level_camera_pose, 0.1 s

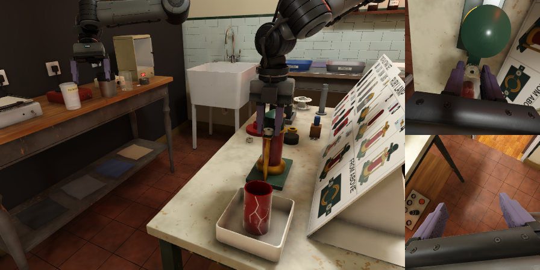R -388 164 887, 12 82 -56, -98 0 -21, 94. L 156 249 590, 0 100 0, 92 0 -39, 32. Base. Camera 415, -2 40 91, 100 4 0
R403541472512582444402500479094 L539562398500600500592500461032 B500500500

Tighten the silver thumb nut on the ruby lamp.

L539563398500600500599500487021
